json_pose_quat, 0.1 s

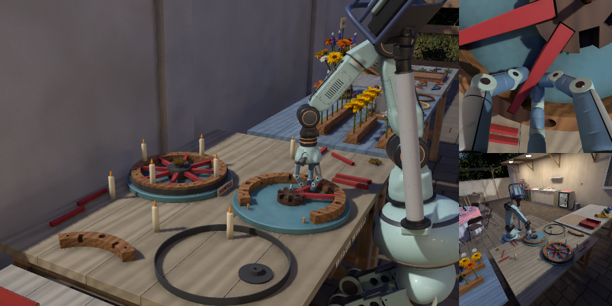R 252 151 50, -9 3 -100, 91 -40 -9, 11, tips 0 -18 147, 6 9 144, -8 9 144. Base. Camera -268 1702 753, 45 -83 -34, -88 -48 1
{"arm": {"position": [0.252, 0.151, 0.050], "rotation": [0.038, -0.836, -0.547, 0.027], "gripper": 0.011, "thumb": [0.000, -0.018, 0.147], "index": [0.006, 0.009, 0.144], "middle": [-0.008, 0.009, 0.144]}, "base": [0.000, 0.000, 0.000]}

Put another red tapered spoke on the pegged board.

{"arm": {"position": [0.251, 0.151, 0.049], "rotation": [0.038, -0.838, -0.544, 0.027], "gripper": 0.017, "thumb": [0.000, -0.022, 0.147], "index": [0.010, 0.011, 0.144], "middle": [-0.012, 0.011, 0.144]}}
